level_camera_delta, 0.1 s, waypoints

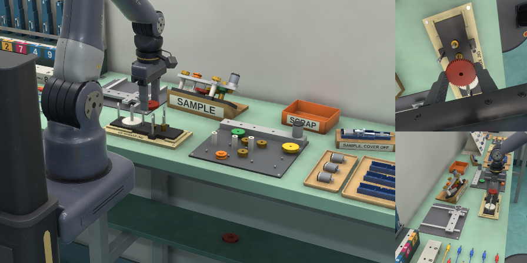R -121 689 1660, 0 100 0, -44 0 -90, 48. Base. Camera 782, 1 42 91, 100 -1 0

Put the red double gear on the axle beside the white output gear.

R494501504500500500490 B500500500
